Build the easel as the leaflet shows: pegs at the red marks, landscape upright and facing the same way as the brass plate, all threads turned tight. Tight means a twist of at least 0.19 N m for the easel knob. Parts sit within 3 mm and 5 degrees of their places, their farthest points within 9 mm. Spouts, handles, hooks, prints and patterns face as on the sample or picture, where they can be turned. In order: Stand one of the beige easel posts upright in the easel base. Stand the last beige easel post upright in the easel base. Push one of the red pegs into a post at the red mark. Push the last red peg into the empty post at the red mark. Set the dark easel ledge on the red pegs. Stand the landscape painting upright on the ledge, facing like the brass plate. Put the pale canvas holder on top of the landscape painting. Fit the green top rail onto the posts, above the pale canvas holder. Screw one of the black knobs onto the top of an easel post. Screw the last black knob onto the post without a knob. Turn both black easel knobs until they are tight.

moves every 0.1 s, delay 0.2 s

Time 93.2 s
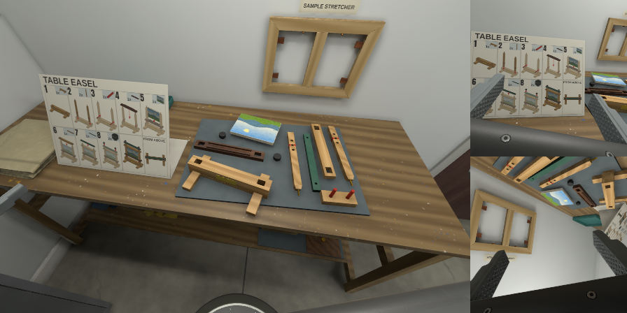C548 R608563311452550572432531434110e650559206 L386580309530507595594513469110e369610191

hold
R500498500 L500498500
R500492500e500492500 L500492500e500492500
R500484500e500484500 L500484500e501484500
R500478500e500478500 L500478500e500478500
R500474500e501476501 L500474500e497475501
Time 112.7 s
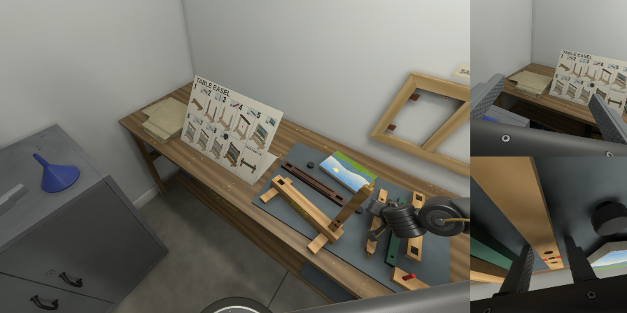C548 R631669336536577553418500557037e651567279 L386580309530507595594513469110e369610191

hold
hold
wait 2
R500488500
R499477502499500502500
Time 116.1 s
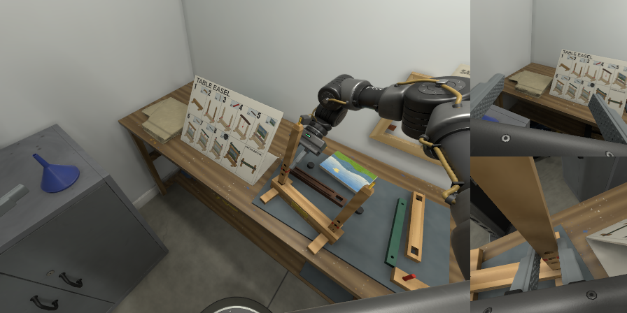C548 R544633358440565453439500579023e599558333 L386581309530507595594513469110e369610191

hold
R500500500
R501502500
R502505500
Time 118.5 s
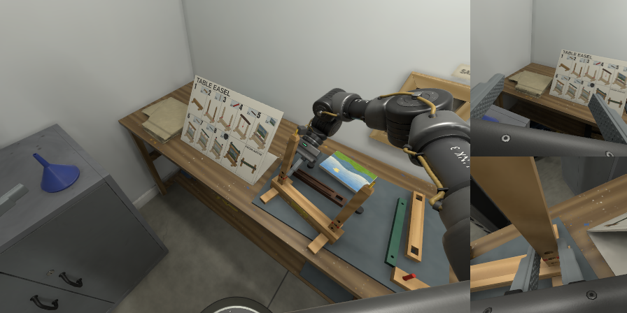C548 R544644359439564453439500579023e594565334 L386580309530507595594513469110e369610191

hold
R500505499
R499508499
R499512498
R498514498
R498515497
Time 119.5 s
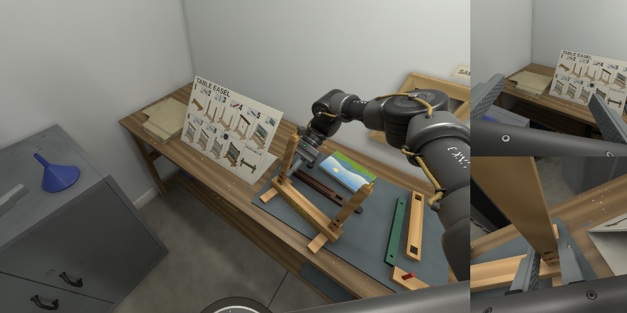C548 R544644359439564453439499579023e593566335 L386581309530507595594513469110e369610192

R502501500
R502500500
hold
hold
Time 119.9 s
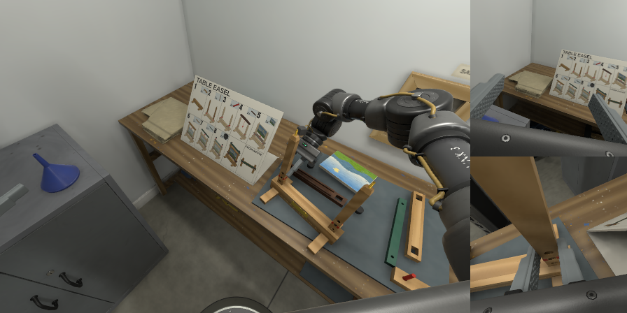C548 R544644359439564453439500579023e595565333 L386580309530507595594513469110e369610191

hold
R500500500500500499500
hold
R499504499
R499508499
R498512498
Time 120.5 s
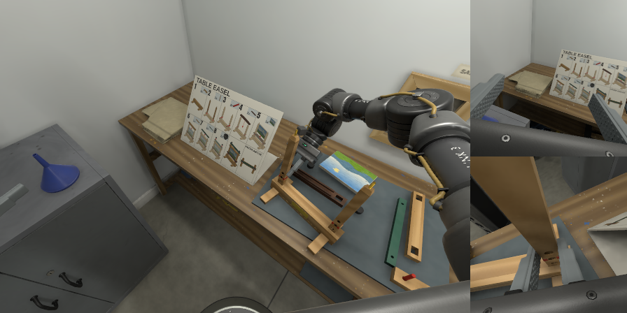C548 R544644359439564453439500579023e594565333 L386580309530507595594513469110e369610191

R497515497
R498516498
R499515498
R500510499
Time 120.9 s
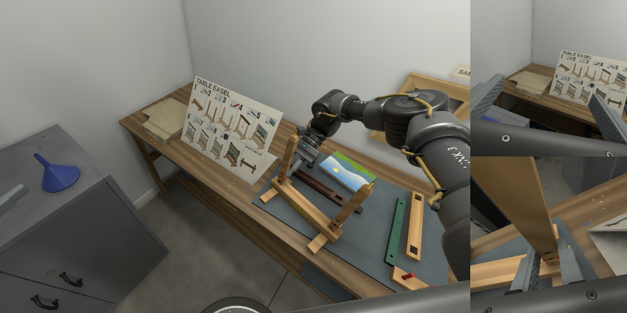C548 R544645360439564453439500579023e593566335 L386581309530507595594513469110e369610192

R501506499
R501502500
R502499501
R502498501
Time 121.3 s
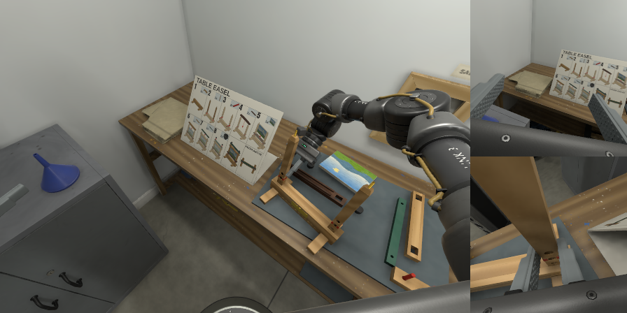C548 R544645359439564453439500579023e594566334 L386580309530507595594513469110e369610191

hold
hold
R500499500
R500501500500500500517
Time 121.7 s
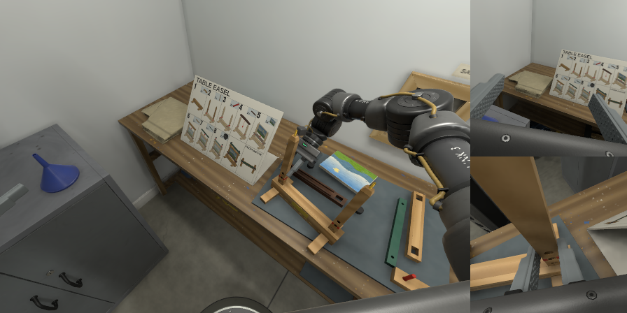C548 R544645359439564453439500579023e594565333 L386580309530507595594513469110e369610191

hold
hold
hold
R502499500
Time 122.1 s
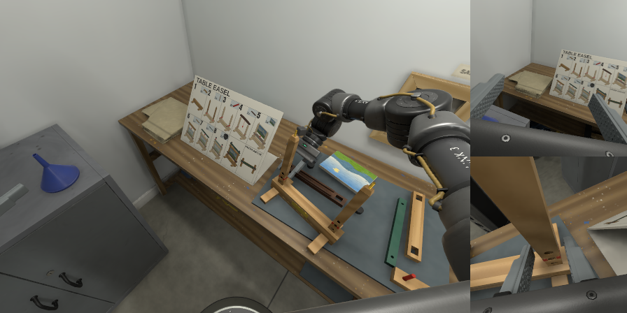C548 R544645359439564453439500580040e594566333 L386580309530507595594513469110e369610191

R508492506
R515486512
R518489515501504499500
R518497516503509498500
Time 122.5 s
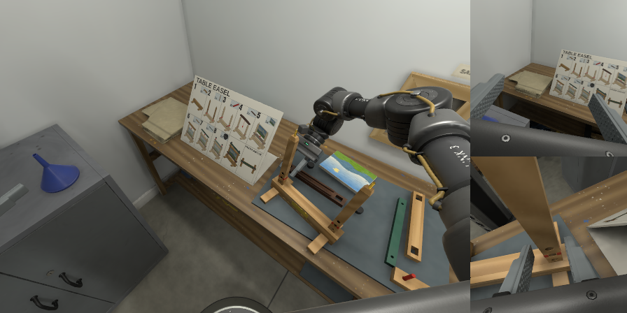C548 R547643360439564453439500579040e594564334 L386580309530507595594513469110e369610191

R520506516504513497500
R524511516505517497486
R527512514505519497500
R529510511505519497500
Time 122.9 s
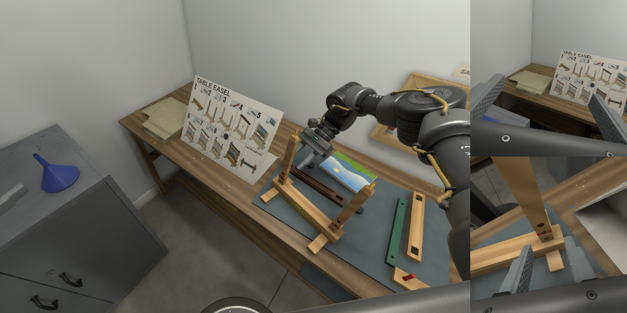C548 R556643368435569468455498589040e602565330 L386580309530507595594513469110e369610191

R530509506505519497500
R531507501505520497500
R532504495504520498500
R533502490504520499500
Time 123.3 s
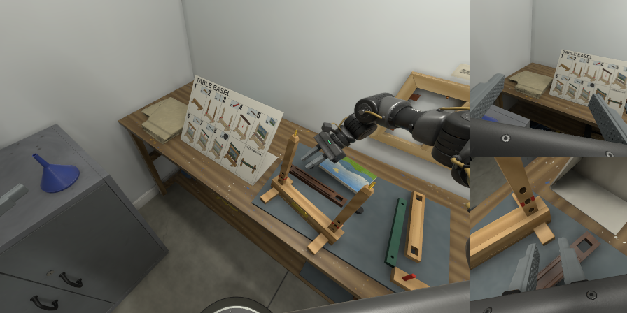C548 R567647371432573489478494597026e617569321 L386580309530507595594513469110e369610191

R531501486504519500500
R528500481503519500500
R526498476503519501500
R523496472503519502500
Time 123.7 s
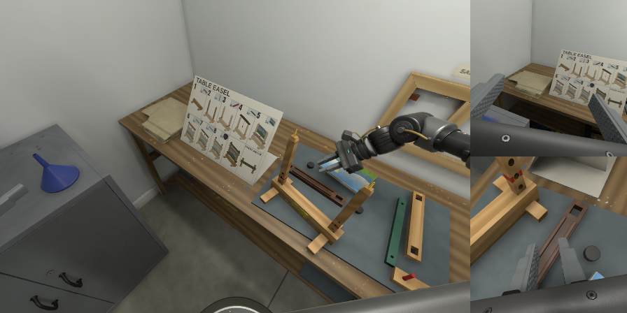C548 R582648365435574516510488599026e641572297 L386580309530507595594513469110e369610191

R521495469502520502500
R518495466502519502500
R515495463502519503500
R512495460502519503500
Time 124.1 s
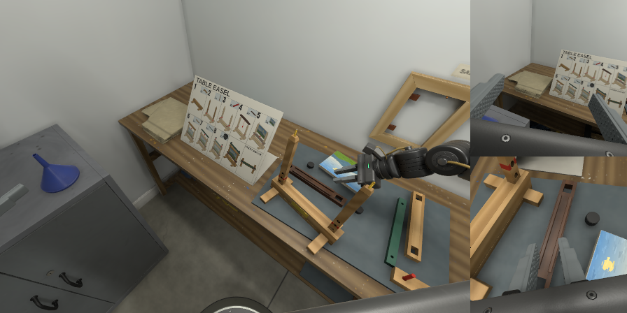C548 R591646352441572537538485591026e653566275 L386580309530507595594513469110e369610191

R509495458502519504500
R506496456502519504500
R503497454502519504500
R502498453502519505500
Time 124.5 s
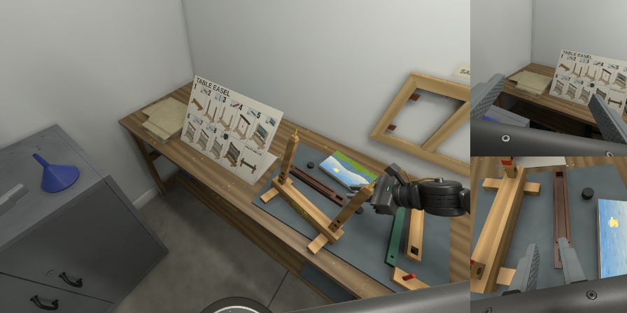C548 R596644334451568554563485576026e658554259 L386580309530507595594513469110e369610191

R502501451502519505500
R504503448502519506500
R509506449502518506500
R516509449502517505500
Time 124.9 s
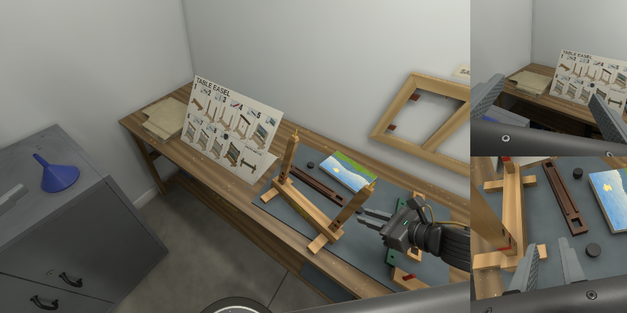C548 R596644316462564567581488557026e658549255 L386580309530507595594513469110e369610191

R525511451502517505500
R529511458502515504500
R522508472502510503500
R513505486502505502500
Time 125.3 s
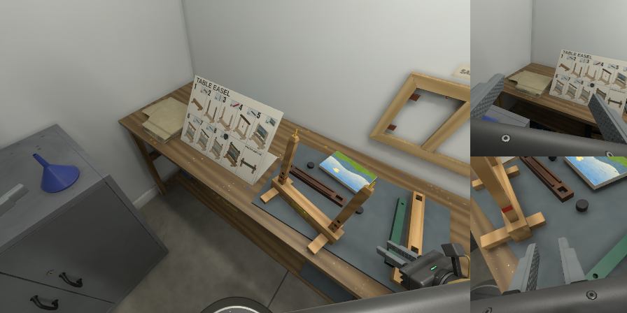C548 R607648292478561576595495532026e658560255 L386580309530507595594513469110e369610191

R508503494502503501500
R507502494501503501500
R507502494
R507503494500502501500
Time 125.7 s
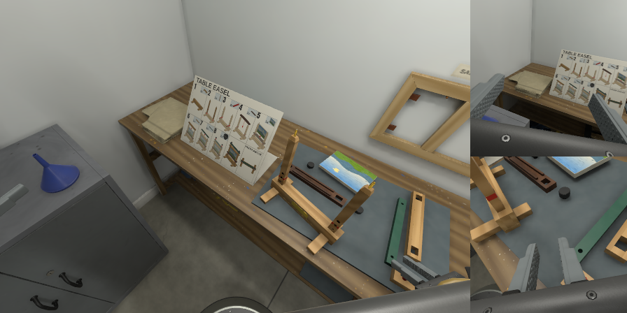C548 R611649288481559579597496526026e658563254 L386580309530507595594513469110e369610191

R508503494500503501500
R508502494500503501500e500503496
R508502494501503501500e501501491
R508502493500503500500e501500490
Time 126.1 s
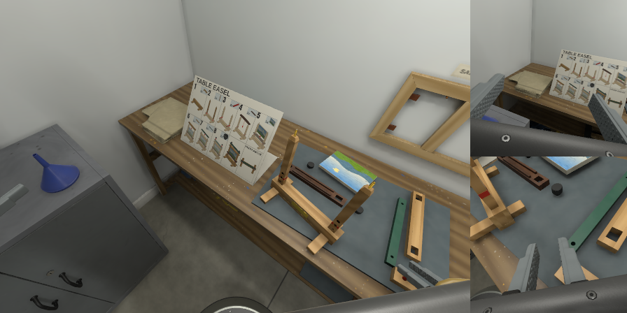C548 R615650285484558579598498522026e658565253 L386580309530507595594513469110e369610191

R509502492500503500500e501499489
R511502492500503501500e501498489
R512502492501503501500e501499489
R512502492501503501500e501499489
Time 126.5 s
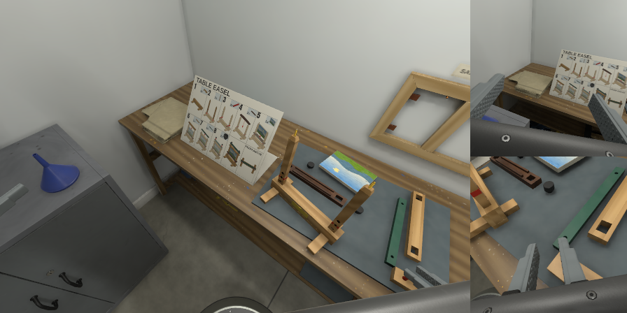C548 R619651282486558580598499517026e658565249 L386580309530507595594513469110e369610191

R509501495500503501500e500499492
hold
hold
R500500500
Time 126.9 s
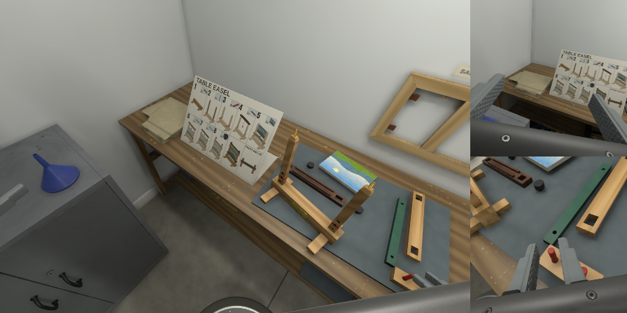C548 R622652279489558581599500514026e658564246 L386581309530507595594513469110e369610191

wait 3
R500500499
hold
hold
R500502500
R499508503
R499513506
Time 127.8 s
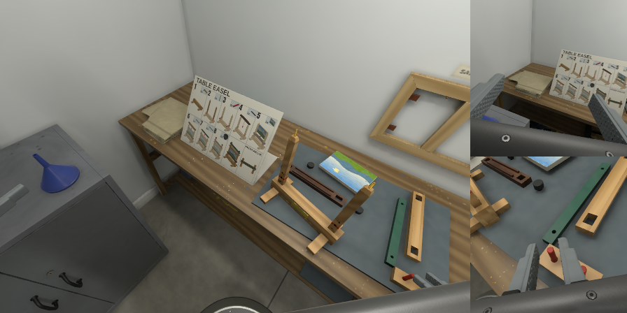C548 R622652279489558581599500514026e658565246 L386581309530507595594513469110e369610191

R499515508501500500500
R499515507
R499509504
R499503501
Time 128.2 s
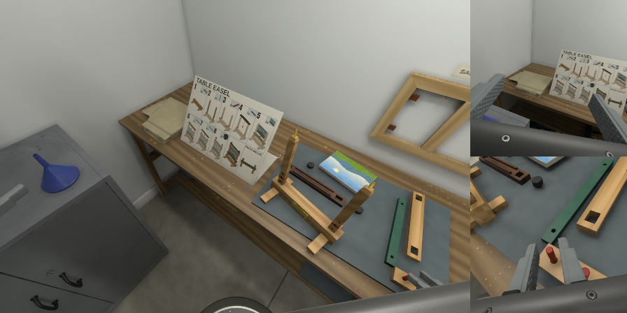C548 R622656281489557581599500514026e658567244 L386581309530507595594513469110e369610191

hold
R500500500500500500474
hold
hold
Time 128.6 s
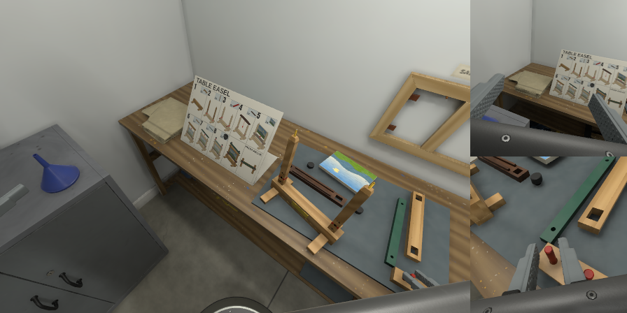C548 R622659282489557581599500514026e658569242 L386581309530507595594513469110e369610191

hold
hold
hold
hold
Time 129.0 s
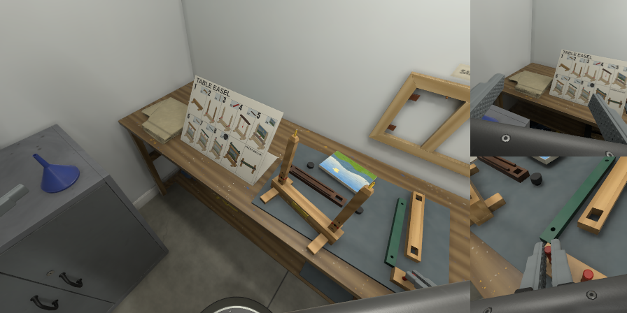C548 R622659282489557581599500514008e657569242 L386581309530507595594513469110e369610191

hold
R500488500 L500510508497500497460
R498477501500499499500 L500521516493499493460
R486478504502496495500 L501531523489498490460
R473486508506493492500 L502537527487498489461
R464492509509491489500 L506540527486497488500
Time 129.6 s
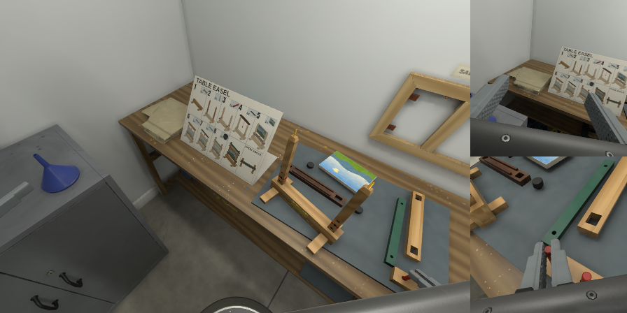C548 R621654283489557581599499514008e658566246 L386585312530510595595507469091e368611194

R460497508509490487500 L511539525485496488500
R458500508508491486500 L516538523485496489500
R456502508508491486500 L520538522485495489500
R456502508508491485500 L523536519485494489500
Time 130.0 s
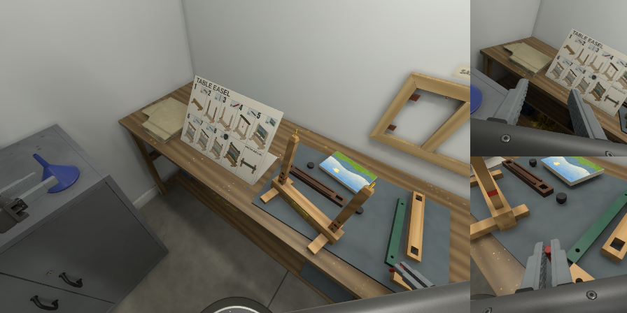C548 R608650286487550585595482525008e657573239 L388601323529524593595485474052e365612204

R456502509508491485500 L527534517485494489500
R457503510507491484500 L530533514485494490500
R457503511506492483500 L532532513485493491500
R457503512506493483500 L533531512485493491500
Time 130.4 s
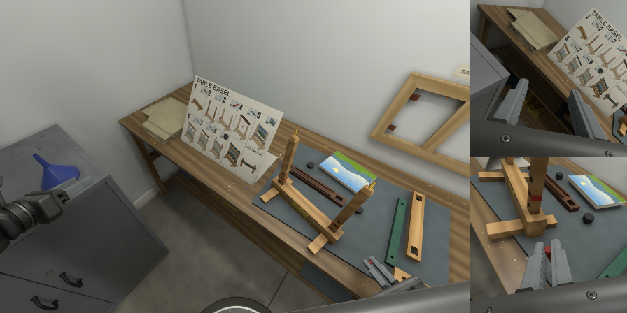C548 R587651290487542590583456533008e647594224 L400619333526542587592463490052e365616220

R457502514506493483500 L533531511485493491500
R459501517505493483500 L533531510485492491500
R460501520505493483500 L534531510484491492500
R462500523504494482500 L535530509485491492500
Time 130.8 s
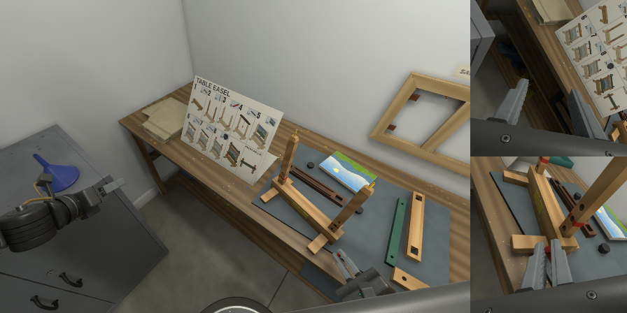C548 R571652295487538592568436536008e635609218 L412631337524555580587452506052e368619231

R464499526504495482500 L533528508486491493500e523510540
R467498528503495482500 L526523506488493495500
R469498531502495481500e457533517 L519516505491495496500e511501526
R473498533502495481500e459529522 L510509502e503498513
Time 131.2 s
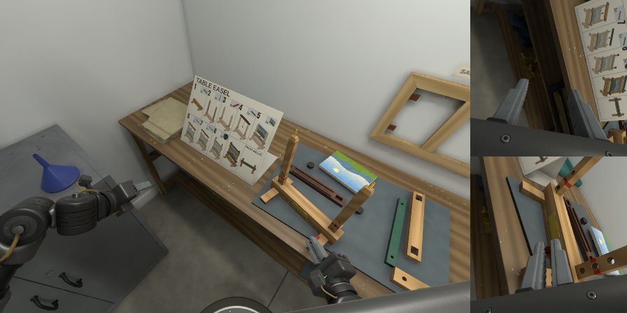C548 R554652305489536593546419536008e617626217 L426643341521568570579446529052e376624248

R476497535501496482500e460525525 Le500498504
R479497536500496482500e461521527
R482496538500496482500e463517529 L500499500500500500500
R484498539499496481500e463515532
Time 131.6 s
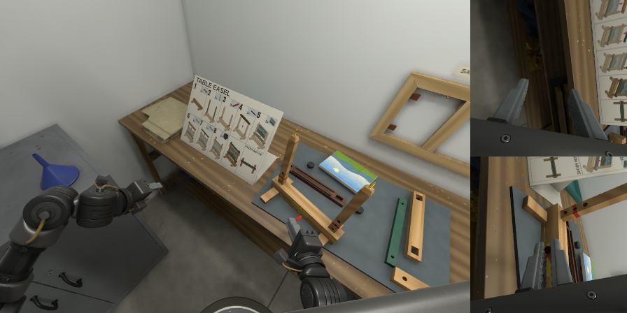C548 R541650321493536593517408536008e595640228 L431648342520573565576446537052e379623255

R485499539498497481500e464512533
R486499538498497482500e464508530
R486500536498497483500e462506522
R489501528498497486500e469504516
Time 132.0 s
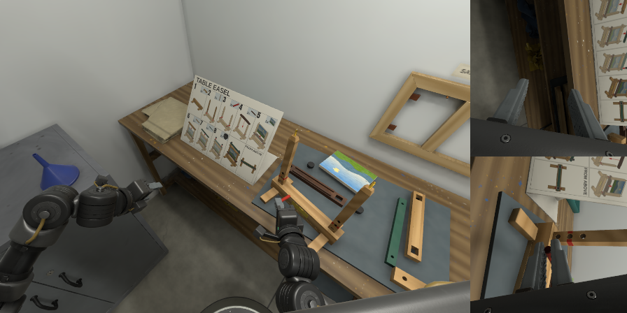C548 R534650338499538592488408538008e579646242 L431648342520573565576446537052e379624255

R493501520498498490500
R496501510499499495500
hold
hold
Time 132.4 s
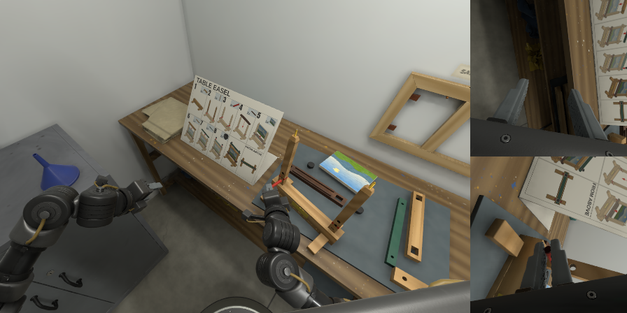C548 R530650349503541591471413540008e570647248 L432648342520573565576446537052e380624255

hold
R502500502500500499500
R504501504500500498500
hold
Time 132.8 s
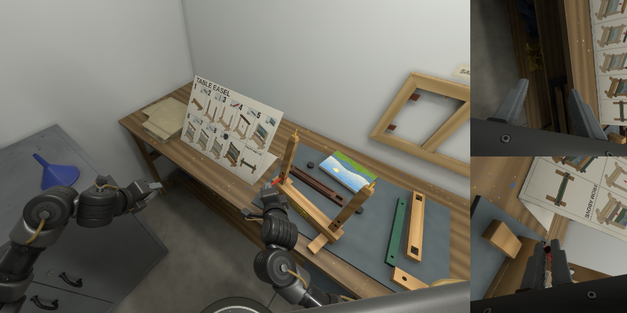C548 R530650349503541591470413540008e570647249 L432648342520573565576446537052e379624256

R502500501
R502499501
R503499502
R503500503
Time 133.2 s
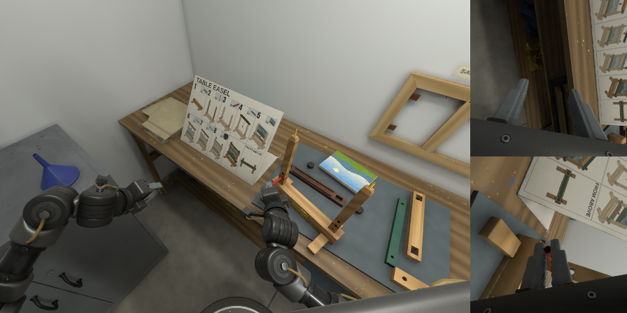C548 R531651350504541591469414540008e570647249 L431648342520573565576446537052e379624255

R504500504
R507500505
R510500507
R511500508
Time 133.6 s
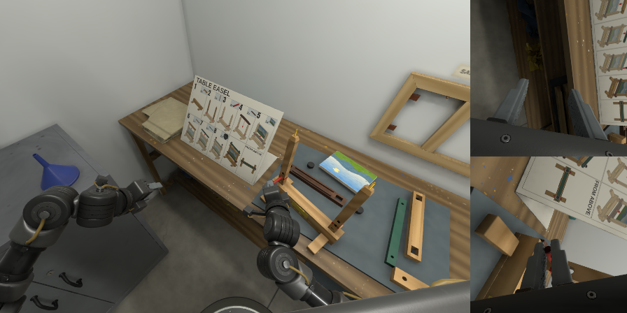C548 R532651352504541591469414540008e572647250 L431648342520573565576446537052e379624255

R511500508
R511500508
R510499507
R507499504
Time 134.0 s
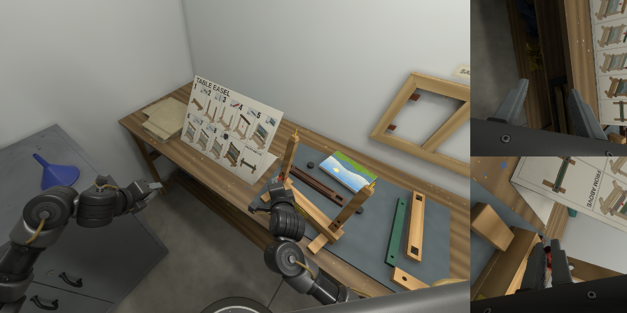C548 R537651355504541591469414540008e576646252 L431648342520573565576446537052e379624255

hold
hold
R500500500
R500500500500500500518
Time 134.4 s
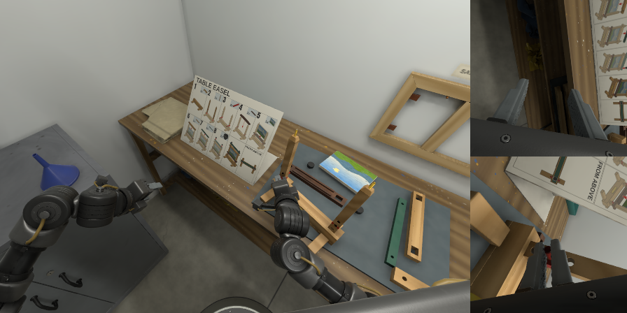C548 R539650357504541591469414540008e580645254 L431648342520573565576446537052e379624255

hold
hold
hold
R499500498 L500498500
R492499491 L501489504e490485515
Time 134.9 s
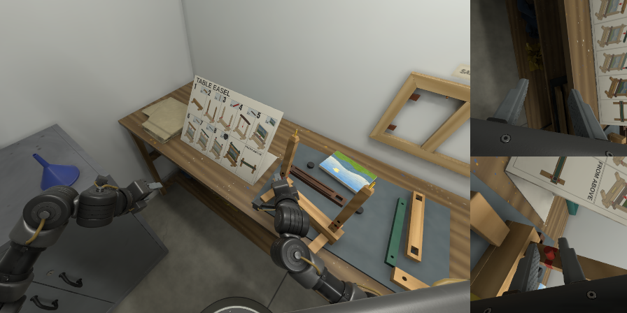C548 R539650357504541591469414540026e580645254 L431648342520573565576446537052e379624255

R486498480 L502477509e481469530
R491500468502499503500 L502465513e477454542
R501503458503499507500 L503458516e479445548
R511505451503499509500 L504453517e484439547
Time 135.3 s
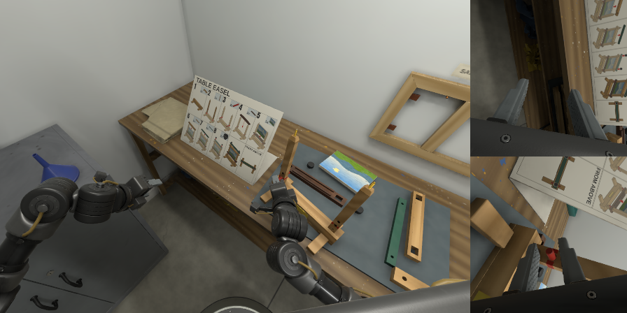C548 R536650351503541591469413539026e577646247 L432641345520573565576446537052e373612266

R517506448503498510500 L505452518e489438542
R522507449503498510500 L504451518e492436537
R526507453502498510500 L504453518e494438530
R531506455501497510500 L503451519e498437525
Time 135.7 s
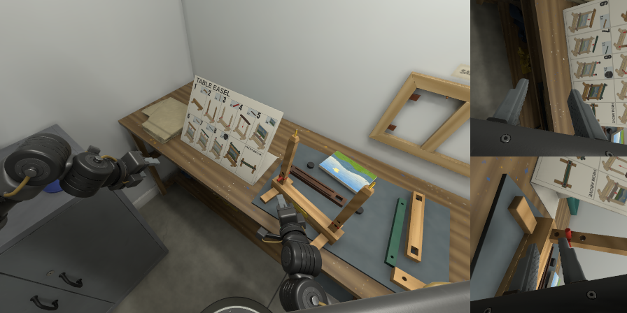C548 R540652333497537593479409535026e589643232 L433624351520573565576446537052e368593281

R536505459501497509500 L503452519e501439519
R541504462500497509500 L504452518e501440514
R543503467498497509500 L504456516e503444509
R547501474497497509500 L503464514e505455507
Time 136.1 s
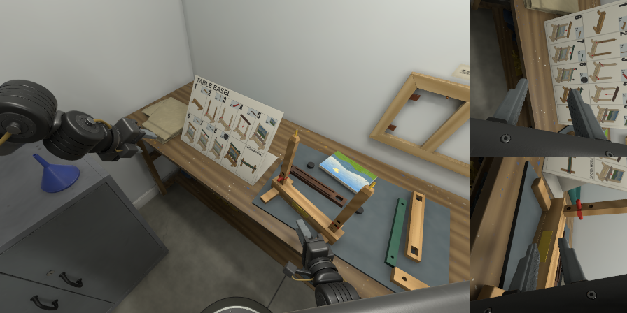C548 R555655311487534593492406533026e621624219 L435602360520573565576446537052e368560293

R549498483497498509500 L502475510e504469503
R551494496496498509500 L501486506e502483501
R549490509495497508500
R542487526494497508500
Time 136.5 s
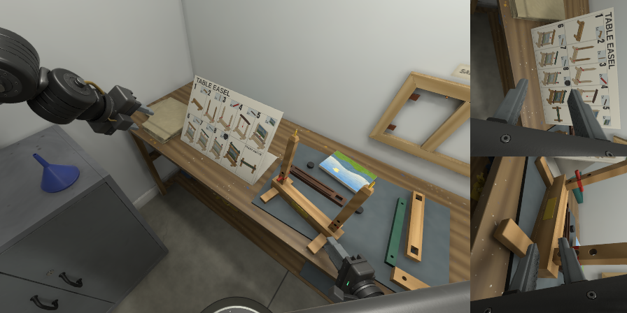C548 R572655302480535591502407536026e640605222 L436588365520573565576446537052e369547295

R531487539493497507500
R521489549491497507500
R513492552491497507500
R509496553490497507500
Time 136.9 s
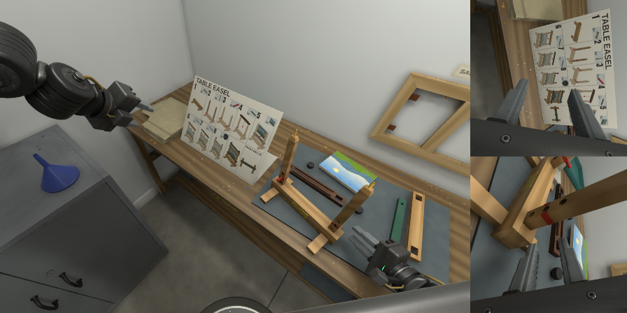C548 R591649313470541586512412546026e656576246 L436587365520573565576446537052e369546295

R508499553489497506500
R508503552488497505500
R507507549488496505500
R506508540489497504500
